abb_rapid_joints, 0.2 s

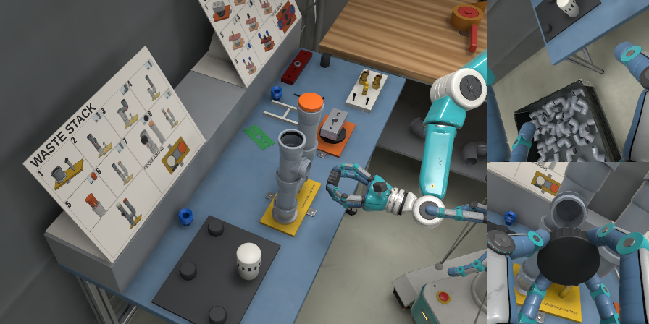R joints 91 4 -111 50 32 -100 -130, 652 -131 205, 71 -70 -5, -68 -67 -30, 48, tips 0 -30 122, 32 0 123, 0 31 123, -29 0 123. L joints 71 50 -32 101 -113 82 -65, 585 170 365, 61 -36 -71, -52 -86 0, 107, tips 0 61 123, 94 0 110, 0 -60 123, -96 0 109. Torso joints 422. Base. Camera 1090 531 1149, -20 -63 -75, -95 31 0
T_ROB_R: MoveAbsJ [91.1,3.6,-110.8,49.6,31.7,-99.6,-130.4], vmax, fine, tool0;
T_ROB_R: g_MoveTo 47.7;
T_ROB_R: Set_thumb [0.0,-30.5,122.2];
T_ROB_R: Set_index [31.6,0.0,123.3];
T_ROB_R: Set_middle [0.0,30.6,123.1];
T_ROB_R: Set_ring [-29.4,0.0,123.0];
T_ROB_L: MoveAbsJ [70.5,49.7,-32.5,100.8,-113.3,81.8,-65.0], vmax, fine, tool0;
T_ROB_L: g_MoveTo 107.4;
T_ROB_L: Set_thumb [0.0,60.5,122.9];
T_ROB_L: Set_index [94.4,0.0,110.2];
T_ROB_L: Set_middle [0.0,-60.2,123.2];
T_ROB_L: Set_ring [-96.0,0.0,108.5];
Set_torso [422.1];
Set_base [0.0,0.0,0.0];

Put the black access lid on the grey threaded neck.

T_ROB_R: MoveAbsJ [90.7,2.7,-112.1,47.7,30.7,-98.7,-131.7], vmax, fine, tool0;
T_ROB_R: g_MoveTo 32.7;
T_ROB_R: Set_thumb [0.0,-7.3,111.2];
T_ROB_R: Set_index [-9.4,7.0,99.3];
T_ROB_R: Set_middle [0.0,-10.2,97.2];
T_ROB_R: Set_ring [10.6,6.0,99.0];
T_ROB_L: g_MoveTo 107.5;
T_ROB_L: Set_index [96.5,0.0,108.2];
T_ROB_L: Set_middle [0.0,-61.0,123.3];
T_ROB_L: Set_ring [-95.7,0.0,109.0];
